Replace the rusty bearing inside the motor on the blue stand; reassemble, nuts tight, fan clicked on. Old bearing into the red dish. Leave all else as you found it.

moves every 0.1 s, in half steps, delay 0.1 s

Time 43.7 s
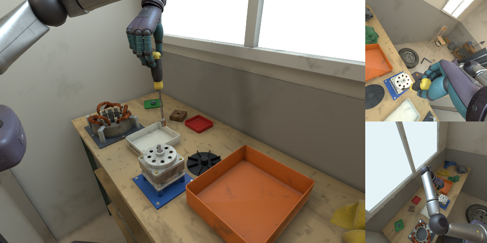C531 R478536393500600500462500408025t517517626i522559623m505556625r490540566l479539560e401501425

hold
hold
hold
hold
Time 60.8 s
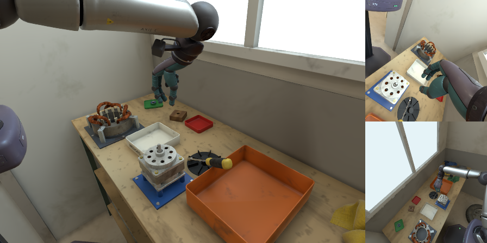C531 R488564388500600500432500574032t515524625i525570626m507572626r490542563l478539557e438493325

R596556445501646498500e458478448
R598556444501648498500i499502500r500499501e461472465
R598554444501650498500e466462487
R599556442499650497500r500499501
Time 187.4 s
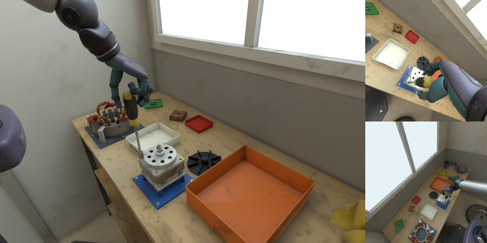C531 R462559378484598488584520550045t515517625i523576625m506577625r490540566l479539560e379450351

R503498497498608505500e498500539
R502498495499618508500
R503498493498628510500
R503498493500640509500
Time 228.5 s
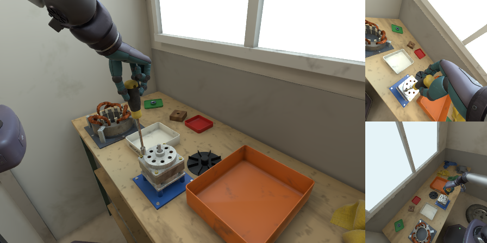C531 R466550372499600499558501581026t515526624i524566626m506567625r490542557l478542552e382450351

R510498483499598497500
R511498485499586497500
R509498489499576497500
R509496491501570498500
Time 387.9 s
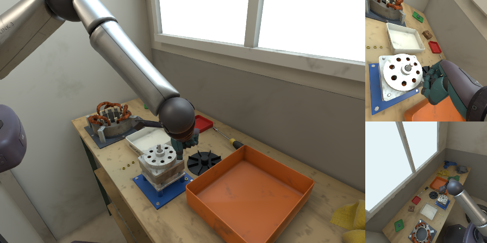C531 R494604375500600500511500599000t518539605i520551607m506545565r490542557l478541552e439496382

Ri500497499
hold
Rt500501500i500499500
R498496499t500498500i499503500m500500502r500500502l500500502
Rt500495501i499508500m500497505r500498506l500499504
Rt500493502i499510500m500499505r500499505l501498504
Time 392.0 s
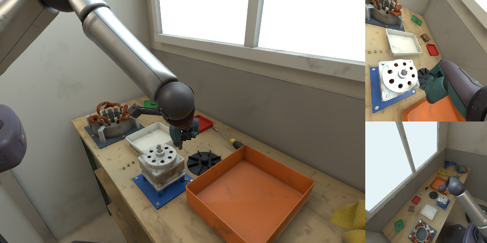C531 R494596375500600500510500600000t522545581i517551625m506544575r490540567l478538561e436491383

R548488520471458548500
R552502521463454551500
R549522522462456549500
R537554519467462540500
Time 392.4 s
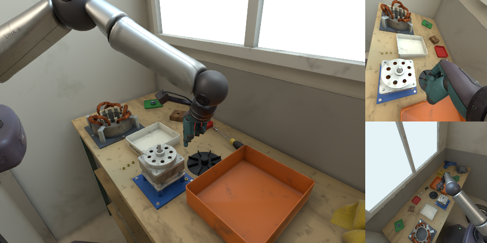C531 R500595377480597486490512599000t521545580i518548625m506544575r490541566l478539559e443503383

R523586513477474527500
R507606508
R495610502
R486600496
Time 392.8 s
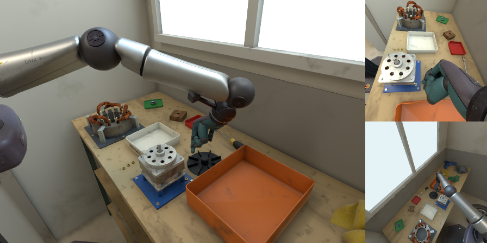C531 R505605378467589468471523593000t521545580i518548625m506544575r490541566l478539559e450526379

R483582494
R481560494
R486536496
hold
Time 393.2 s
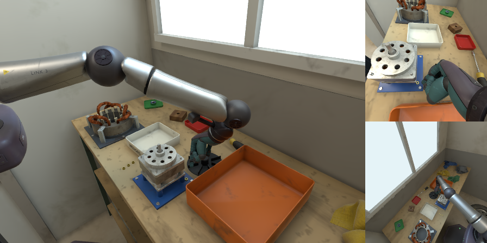C531 R503619378466588467470523592000t521545580i518548625m506544575r490541566l478539559e451534379

hold
hold
hold
R493510492498500499500
R488518488
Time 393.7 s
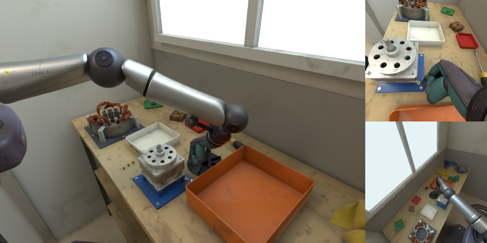C531 R502621378467588467470523593000t521545580i518548625m506544575r490541566l478539559e451535379

R483526484
R484526486498498499500
R485522489
R488518492
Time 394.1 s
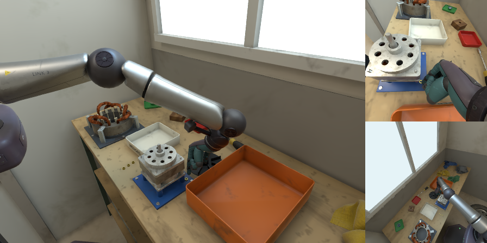C531 R500624376467588466470524592000t521545580i518548625m506544575r490541566l478539559e451535380

R491512496
hold
hold
hold
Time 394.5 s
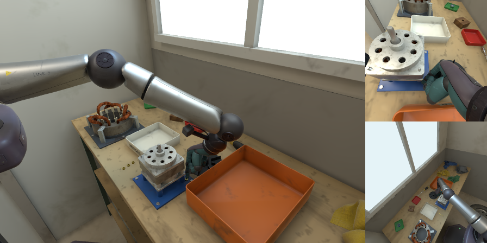C531 R499627375467588466469525592000t521545580i518548625m506544575r490541566l478539559e451536380

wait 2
R496500498
R496502498
hold
R496504498
hold
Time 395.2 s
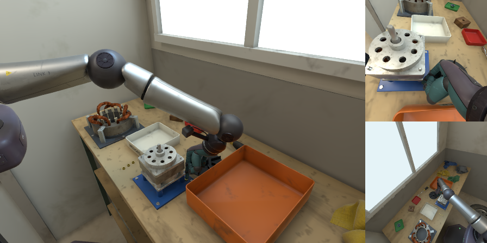C531 R499627375467588466469525592000t521545580i518548625m506544575r490541566l478539559e451536380

R498504499
hold
hold
R498502499
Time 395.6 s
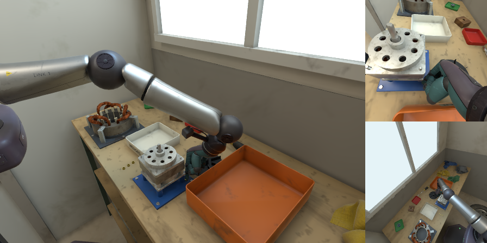C531 R499628375467588466469525592000t521545580i518548625m506544575r490541566l478539559e451537380

hold
R498504499
hold
hold
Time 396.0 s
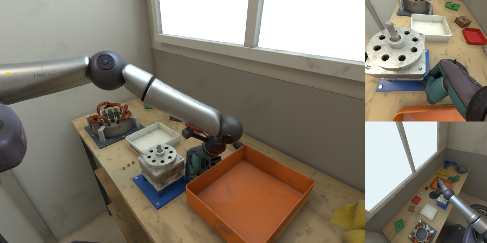C531 R499628375467588466469525592000t521545580i518548625m506544575r490541566l478539559e451537380

hold
hold
hold
R497498501
R497496503
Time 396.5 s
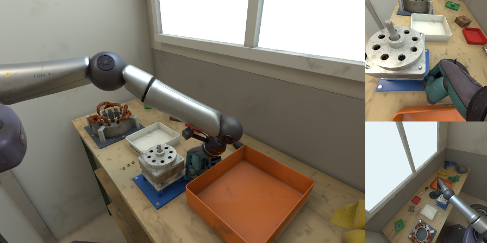C531 R499629375467588466469525592000t521545580i518548625m506544575r490541566l478539559e451537380

R496494505
R497494507
hold
R498498504
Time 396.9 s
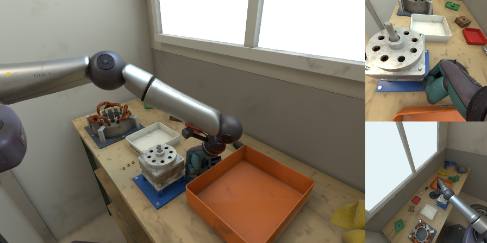C531 R499628375467588466469525592000t521545580i518548625m506544575r490541566l478539559e451537381

R497500501
R497502501
hold
R497504501i500499500
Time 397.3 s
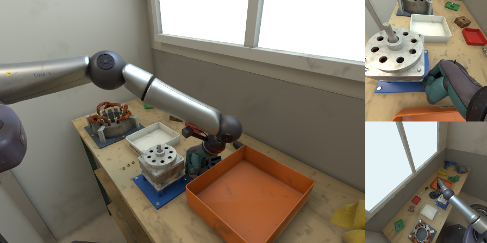C531 R499629376467588466469525592000t521545580i518548624m506544575r490541566l478539559e450537381

hold
R498504499i499501500
R498504499
R496504498
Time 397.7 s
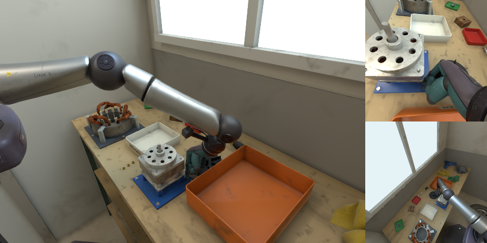C531 R499629376467588466469525592000t521544580i518545624m506544575r490541566l478539559e450537381

R496504498i499502501
Ri499503501
hold
hold
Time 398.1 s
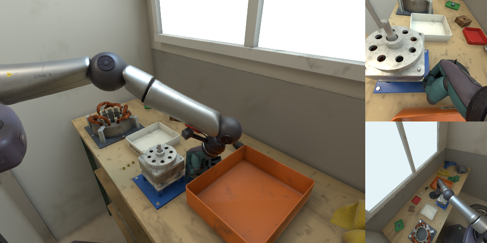C531 R499630376467588466469525592000t521544580i517547624m506544575r490541566l478539559e450538381

hold
R500494500
R500492500
R501488503501492503500
R500486504501484507500
R497488507502478514500
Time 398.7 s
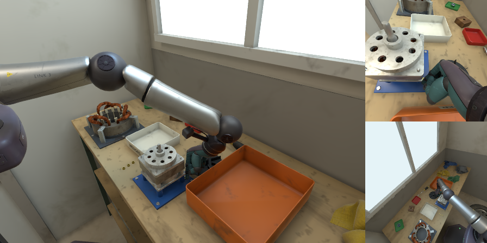C531 R499629376467588465468524592000t521544580i517547624m506544575r490541566l478539559e451538381

R493492510501476516500
R490496508501478512500
R490500508501482507500
R490500507
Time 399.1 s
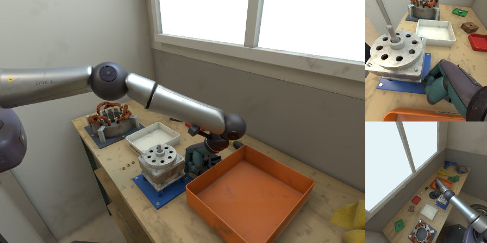C531 R498628377466586462456521587000t521544580i517547624m506544575r490541566l478539559e451543378

hold
hold
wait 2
R498500499
hold
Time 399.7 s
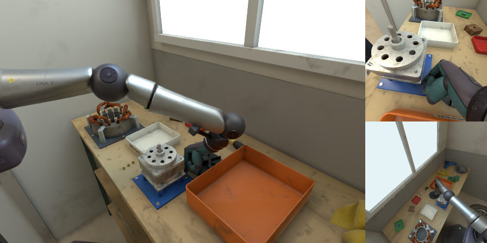C531 R498628378466586461452520586000t521544580i517547624m506544575r490541566l478539559e451544378

R498502499
R498502499
R496504498
hold
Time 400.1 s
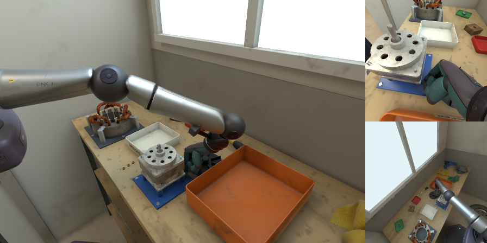C531 R498628378466586461452520586000t521544580i517547624m506544575r490541566l478539559e451545378

R496502498
R497502501
R497502501
R497502501
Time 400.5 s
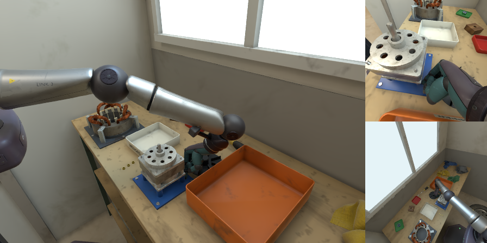C531 R498629378466586461452520586000t521544580i517547624m506544575r490541566l478539559e451545378

R498502499
R498504499
R498498499
hold
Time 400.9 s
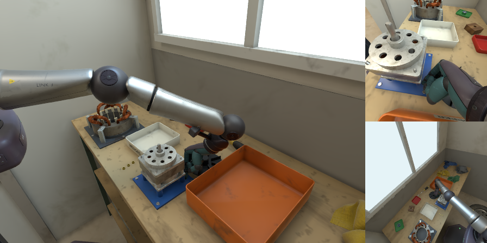C531 R498629378466586461452520586000t521544580i517546624m506544575r490541566l478539559e451546377

Ri500502501
Ri500501500
hold
Ri500501500
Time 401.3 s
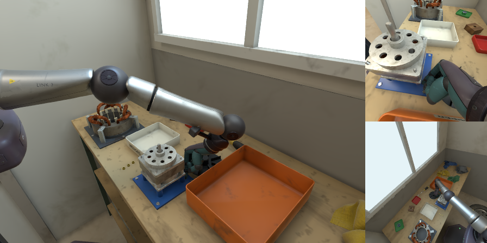C531 R498629378466586461452520586000t521544580i518546624m506544575r490541566l478539559e451546378

hold
Ri500502501
R496500498
hold
Ri499501500
R497500501
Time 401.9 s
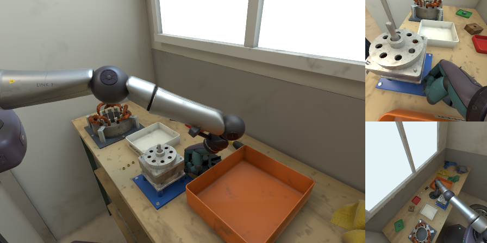C531 R498629378466586461452520586000t521544580i518547624m506544575r490541566l478539559e451546378

R498500504501500498500i499502501
R499500508502498496500
R498500514502496495500
R494500519502494495500
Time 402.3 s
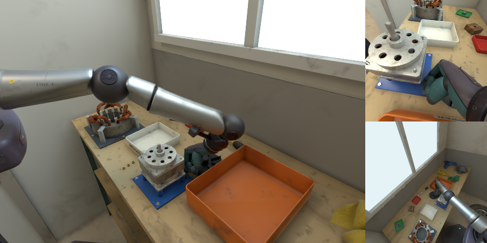C531 R498629379467586461452520586000t521544580i518546624m506544575r490541566l478539559e451545378

R492500523502492496500i499502501
R486498526502490496500
R480500528502490496500i499504501
R475500530502488495500i499505502
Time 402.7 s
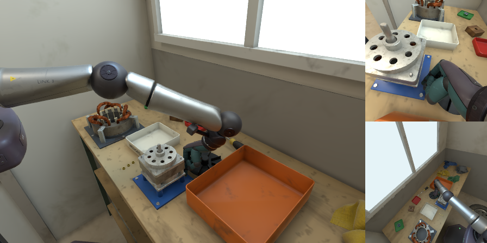C531 R497629382470587461450520584000t521544580i518546624m506544575r490541566l478539559e450543382

R471500531502488495500
R470498532502486495500
R469500534502486496500
R470500532503488497500
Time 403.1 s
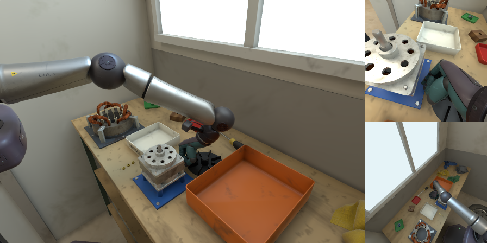C531 R494629386475588460445521581000t521544580i518546624m506544575r490541566l478539559e447539389

R471500531503490497500
R472500529503492497500
R475500526502492496500
R477500521502494496500
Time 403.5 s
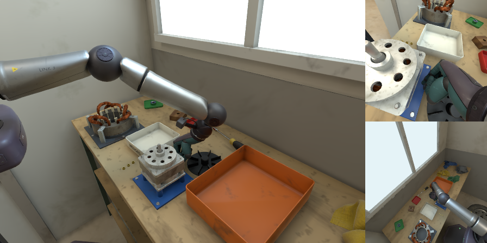C531 R490629391478589460441520578000t521544580i517546624m506544575r490541566l478539559e444536395

R482500516502496496500
hold
R493500506
R496500500503500499500
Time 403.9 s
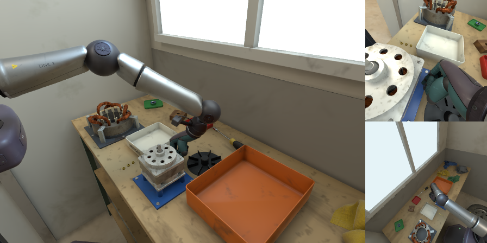C531 R487629394481590460439521577000t521544580i517547624m506544575r490541566l478539559e442533399

hold
hold
R498502499i499504501
hold
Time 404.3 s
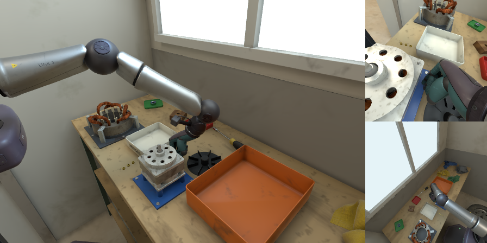C531 R487629395482590461439521577000t521544580i517547624m506544575r490541566l478539559e441532400

hold
Ri499506502
Ri499505502
R499498497i499504501
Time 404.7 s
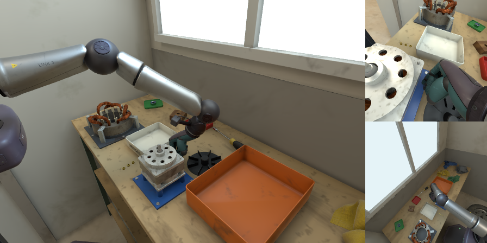C531 R487629395482590461439521577000t521544580i517547624m506544575r490541566l478539559e441533400

R498492499i499503501
R502480501i499502500
R508460506502498501500
R515446511507494503500i500498500
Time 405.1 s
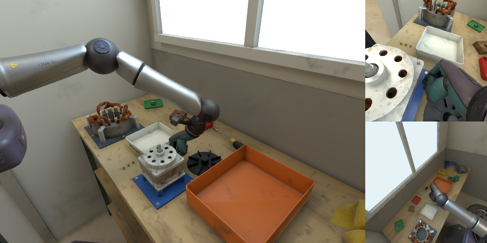C531 R487628395482590461439521577000t521544580i517550625m506544575r490541566l478539559e441532400

R517448512520488509500i500497500
R514458508530482511500
R509472504533482515500i500499500
R505480502527484512500
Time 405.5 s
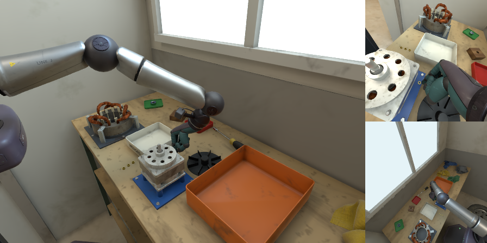C531 R489621397480592467435513575000t521544580i517547624m506544575r490541566l478539559e443530397

R502488501518490508500
hold
hold
hold
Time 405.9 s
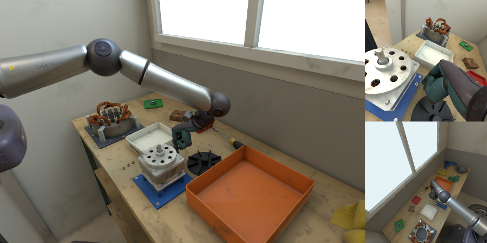C531 R490619398477595477430501571000t521544580i517548624m506544575r490541566l478539559e445532392

hold
Rt500500501i500502501
Rt499500512i498514503
Rt497486535i497533504
Rt495459542i497549500l501500500
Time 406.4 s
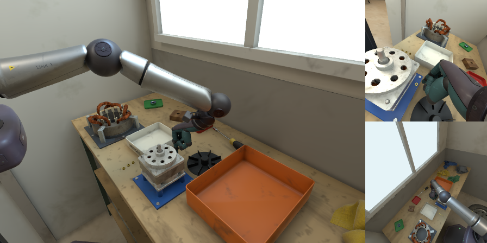C531 R490619398477595477429500571000t521545587i516554626m506544575r490541566l478539559e446532392

Rt495448530i499546497
Rt497457510i501529495
Rt499478498
Rt500492498
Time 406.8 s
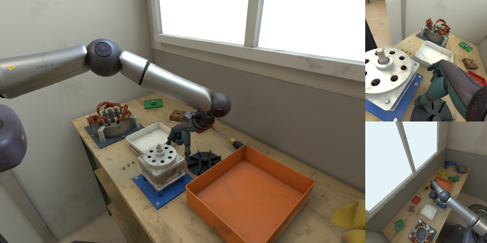C531 R490619398477595477429500571066t515493625i515604624m506544575r490541566l478539559e446532392

hold
R498502499t500512501i500491502
R495506498503500497500t500516501i500489502
R494512495504500495500t500514499i500488501
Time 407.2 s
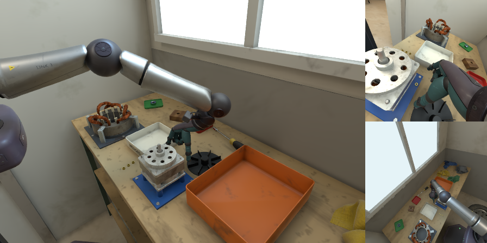C531 R490619398477595477429500571062t515495625i515600625m506544575r490540566l478539559e446532392

R490516493507498494500t500509494i500489494
R490518493507498494500t500510487i499490490
R490520493508498493500t501510484i501488482
R490520493508500493500t501510488i501490487
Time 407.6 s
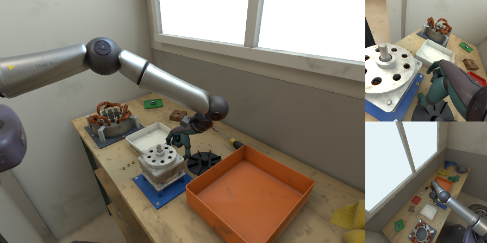C531 R489622397480596480429500570038t516511616i515584618m506544575r490540566l478539559e445531393

R490520493508500493500t501512493i501490492
R490520493508500493500i501490499
R490520493508500493500t501511499i502488500
R490518493i501495500
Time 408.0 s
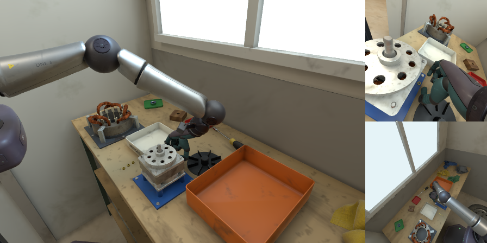C531 R488625396483597484429500570018t517524606i517570608m506544575r490540566l478539559e445530394

R492510494504500495500i501495500
Rt500501500i500497500
Rt499495500i500496499m500500499r500500499
Rt500496500i500499500r500499500
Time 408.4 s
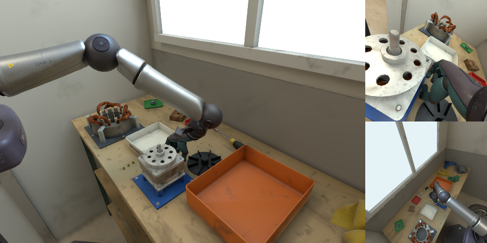C531 R487627396486598486429500570009t517530606i518564608m506544575r490540566l478539559e444529394

Rt500499500i500499500
R498500499t501504499i501497499m500500498r500500499l501500499
R498504499t500503500i500499500m500500501r500501500l501500500
R498508499t500502499i500498499m499500500r500501499
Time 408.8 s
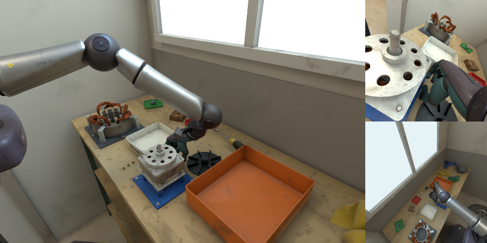C531 R487627396486598486429500570009t517529606i518562607m506544573r490540565l479539559e444529394

R496510498t500502501i499502501m500500501r500500501l500500501
R497510497t500501500
hold
hold
